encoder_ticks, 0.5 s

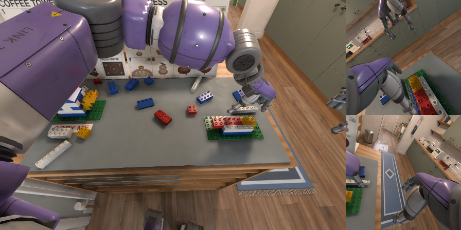R joints 105 84 -72 131 60 -79 66, 449 -327 161, 1 0 -100, 96 -30 1, 73, tips 15 3 124, 24 91 126, 7 91 125, -10 40 66. L joints 120 10 -104 89 87 -41 11, 484 -152 81, 0 1 -100, -33 95 1, 70, tips 15 13 123, 15 -101 125, 6 -43 72, -10 -40 64. Torso joints 425. Base. Head 15 55. Camera 158 19 435, 55 15 -82, 26 -96 0
3242,3003,1230,3538,2728,1144,2795,73,15,3,124,24,91,126,7,91,125,-10,40,66,3417,2162,865,3062,3041,1586,2171,70,15,13,123,15,-101,125,6,-43,72,-10,-40,64,425,0,0,2048,2222,2674

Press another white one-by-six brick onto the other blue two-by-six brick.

3242,3003,1230,3537,2728,1145,2795,73,15,3,124,24,91,126,7,91,125,-10,40,66,3348,2088,896,2849,3113,1573,2009,70,14,13,123,15,-105,124,6,-43,74,-10,-40,66,425,0,0,2048,2221,2674
